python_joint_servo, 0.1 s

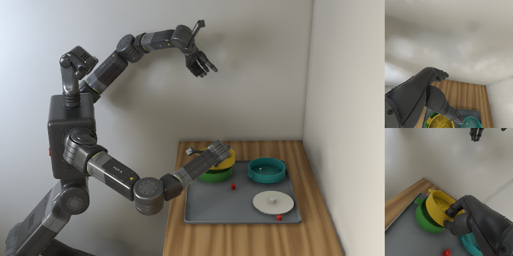R joints 71 52 -60 87 117 -58 -49, 538 -170 108, 10 36 -93, 31 87 37, 0, tips 15 40 124, 24 54 126, 6 56 124, -10 43 56, -22 42 51. L joints 135 5 -101 59 -90 106 -20, 580 66 414, 66 -20 -73, 10 -93 34, 96, tips 15 12 123, 21 -106 124, 4 -106 125, -13 -107 122, -28 -104 102. Torso joints 275. Base. Camera 112 -1762 1055, 19 88 -43, 98 -22 -3
right.servo_j([1.237, 0.899, -1.054, 1.517, 2.050, -1.004, -0.853])
right.gripper.move(0.000)
right.move_thumb(0.015, 0.040, 0.124)
right.move_index(0.024, 0.054, 0.126)
right.move_middle(0.006, 0.056, 0.124)
right.move_ring(-0.010, 0.043, 0.056)
right.move_little(-0.022, 0.042, 0.051)
left.servo_j([2.359, 0.085, -1.769, 1.025, -1.569, 1.850, -0.355])
left.gripper.move(0.096)
left.move_thumb(0.015, 0.012, 0.123)
left.move_index(0.021, -0.106, 0.124)
left.move_middle(0.004, -0.106, 0.125)
left.move_ring(-0.013, -0.107, 0.122)
left.move_little(-0.028, -0.104, 0.102)
torso.move(0.275)
base.move(0.000, 0.000, 0.000)

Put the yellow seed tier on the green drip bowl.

right.servo_j([1.258, 0.778, -1.026, 1.316, 2.131, -1.205, -1.070])
right.move_thumb(0.017, 0.051, 0.120)
right.move_index(0.022, 0.047, 0.123)
right.move_middle(0.006, 0.050, 0.122)
right.move_ring(-0.011, 0.042, 0.056)
left.servo_j([2.360, 0.086, -1.769, 1.026, -1.568, 1.850, -0.354])
